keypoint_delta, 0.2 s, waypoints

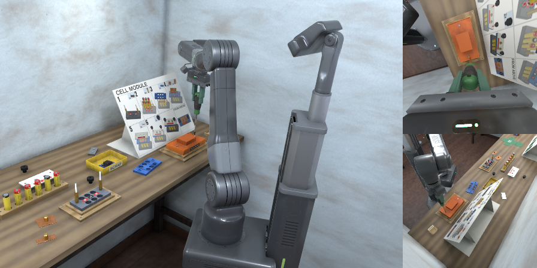R 29 549 1573, 0 100 0, -70 0 71, 31. Base. Camera 1587, 3 41 91, 100 -8 0

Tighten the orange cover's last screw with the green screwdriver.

R499501499505499524497500476
